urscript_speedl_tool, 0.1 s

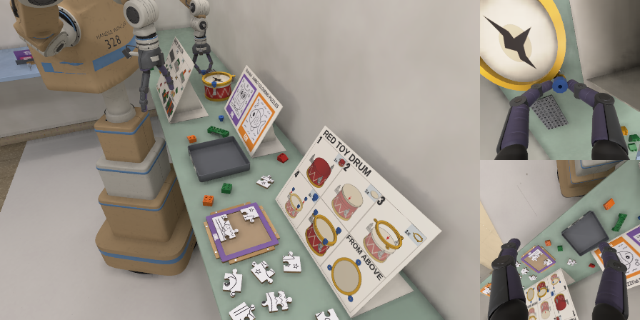R -255 427 846, 0 100 0, 36 0 93, 126, tips 0 -74 146, 0 74 147. L -207 648 1569, 0 100 0, -99 0 -12, 21, tips 0 19 146, 0 -19 147. Base. Camera 765, -1 63 78, 100 2 0

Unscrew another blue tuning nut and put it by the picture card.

speedl(in_tool([0.000, 0.000, 0.000, 0.00, 0.00, 0.00]), a=5) # right
rq_move(0) # right
set_thumb([0.000, 0.000, 0.000]) # right
set_index([0.000, 0.000, 0.000]) # right
speedl(in_tool([-0.008, -0.001, -0.015, 0.00, 0.00, 1.66]), a=5) # left
rq_move(196) # left
set_thumb([0.000, 0.026, 0.001]) # left
set_index([0.000, -0.027, 0.003]) # left
set_base([0.000, 0.000, 0.00])
